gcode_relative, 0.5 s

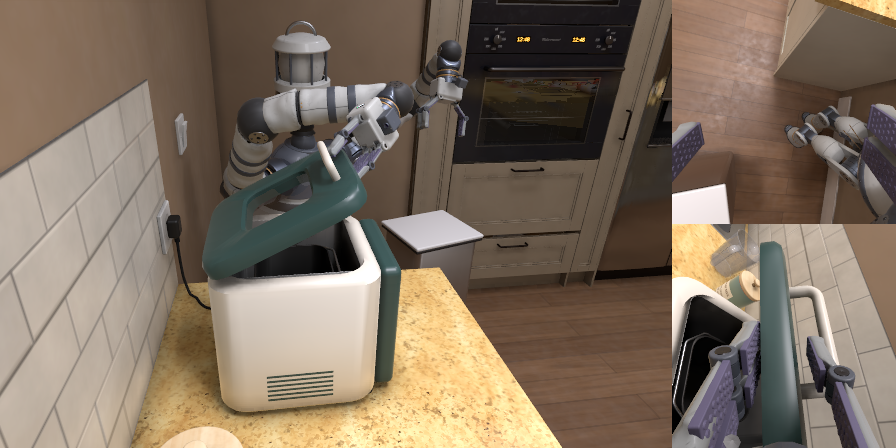R 450 -404 356, 16 -95 -27, -42 -31 85, 38. L 315 272 254, 19 -39 -90, -56 -80 23, 120. Camera 857 -973 578, -54 73 -42, 80 60 1

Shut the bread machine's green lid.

T1 G91 G1 X14.1 Y20.2 Z-68.7 A-9.1 B12.9 C2.3 S38.3
